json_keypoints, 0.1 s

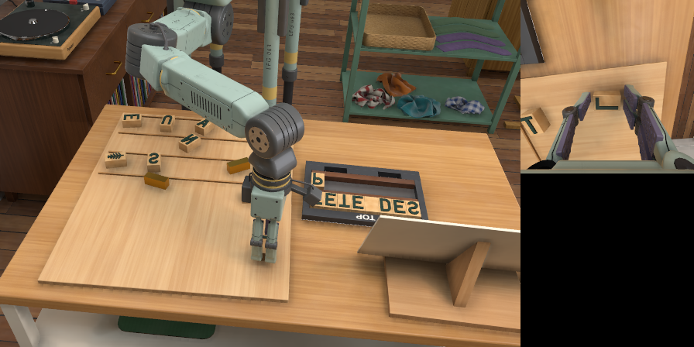R 760 348 43, 0 0 -100, 99 14 0, 54. Base. Camera 1369 521 728, -73 -23 -64, -33 94 3
{"arm": {"points": [759.9, 348.7, 163.1, 722.8, 343.0, 43.2, 796.3, 353.6, 43.0]}, "base": [0.0, 0.0, 0.000]}

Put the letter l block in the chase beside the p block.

{"arm": {"points": [759.8, 348.6, 163.1, 730.3, 344.0, 43.2, 788.8, 352.5, 43.0]}, "base": [-0.2, 0.0, 0.000]}
